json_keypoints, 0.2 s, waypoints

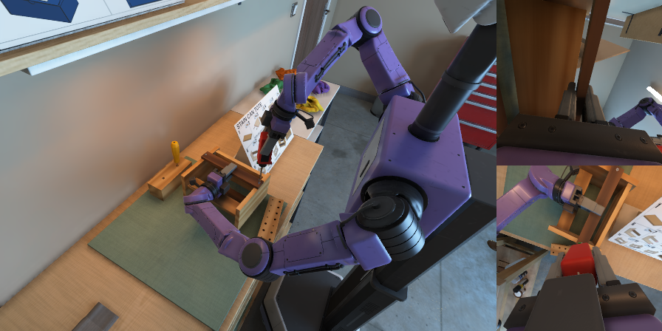R 418 23 345, 24 13 -96, 49 -87 0, 46. L 538 2 156, -11 -99 -1, -1 -1 100, 16. Base. Camera 218 633 874, 27 -66 -70, -89 -45 9
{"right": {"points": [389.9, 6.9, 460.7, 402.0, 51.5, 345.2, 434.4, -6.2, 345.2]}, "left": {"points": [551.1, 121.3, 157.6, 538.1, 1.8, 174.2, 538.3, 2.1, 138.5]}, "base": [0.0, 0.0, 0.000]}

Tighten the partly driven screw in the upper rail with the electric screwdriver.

{"right": {"points": [392.2, 6.7, 447.8, 406.9, 46.5, 332.1, 433.8, -2.8, 332.1]}, "left": {"points": [551.5, 121.9, 153.2, 539.0, 2.4, 161.3, 539.1, 2.7, 141.3]}, "base": [-0.1, 0.0, 0.000]}
